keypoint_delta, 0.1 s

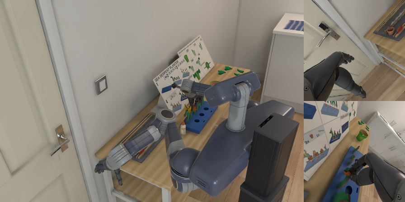R 208 1020 1480, 1 100 0, 56 -1 83, 1, tips 15 38 124, 25 54 126, 6 55 125, -10 43 56, -22 41 51. L -223 940 852, 0 100 0, 69 0 -73, 96, tips 15 12 123, 21 -106 124, 4 -106 125, -13 -107 122, -28 -104 102. Base. Camera 1891, -3 55 84, 100 5 0

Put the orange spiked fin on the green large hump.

R499503500503500504498500496t503515495i497491496m500492496r500500500l501500501 B500500500
